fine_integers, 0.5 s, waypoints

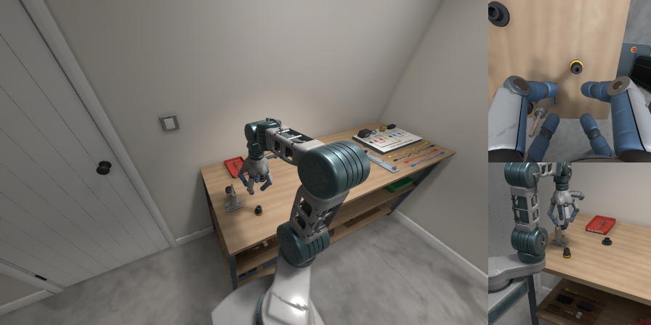R 469 -81 1050, 0 0 -100, -77 64 0, 53, tips 0 -36 157, 36 0 158, 0 36 158, -36 0 158. Base. Camera 20 133 1573, 73 -27 -62, -35 -94 0
46912,-8091,104959,13253,-28476,-17,5305,0,-3594,15735,3571,0,15797,0,3612,15769,-3564,0,15769,0,0,0

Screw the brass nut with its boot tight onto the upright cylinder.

45143,-10353,92240,13503,-28390,-54,5305,0,-3557,15727,3583,0,15792,0,3624,15763,-3576,0,15763,-1,0,4
